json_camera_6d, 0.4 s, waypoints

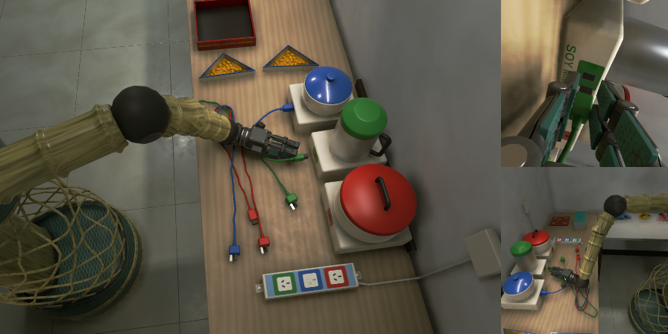R 136 -54 1181, 96 29 -3, 9 -41 -91, 23. Camera 1092, 1 -43 -90
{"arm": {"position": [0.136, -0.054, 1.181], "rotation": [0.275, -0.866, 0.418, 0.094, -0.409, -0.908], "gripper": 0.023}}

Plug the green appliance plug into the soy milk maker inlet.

{"arm": {"position": [0.156, -0.057, 1.184], "rotation": [0.283, -0.864, 0.417, 0.094, -0.408, -0.908], "gripper": 0.000}}
